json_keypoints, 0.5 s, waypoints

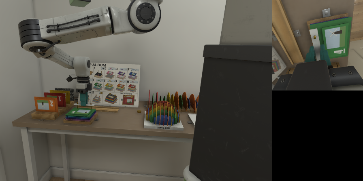R 712 131 52, 0 0 -100, -84 55 0, 17. Base. Camera -217 330 372, 84 -49 -25, -49 -87 4
{"arm": {"points": [711.8, 131.0, 172.2, 727.2, 121.1, 52.1, 696.2, 141.5, 52.2]}, "base": [0.0, 0.0, 0.000]}

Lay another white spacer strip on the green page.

{"arm": {"points": [711.5, 131.2, 159.1, 724.1, 123.0, 39.1, 698.9, 139.5, 39.1]}, "base": [0.3, 0.0, 0.001]}
